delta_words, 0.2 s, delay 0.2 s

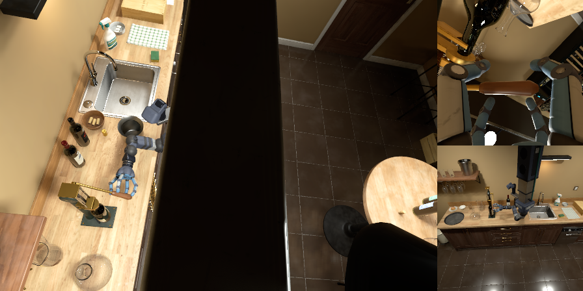R -265 1504 403, -6 0 -100, 99 -16 -5, 97, tips 0 -56 147, 56 0 147, 0 57 147, -56 0 147. Base. Camera 1793, 16 89 43, 98 -18 0

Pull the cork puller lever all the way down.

R right 19 down 13 away 51 cw 9 open 1t500500500i500500500m500499500r500500500
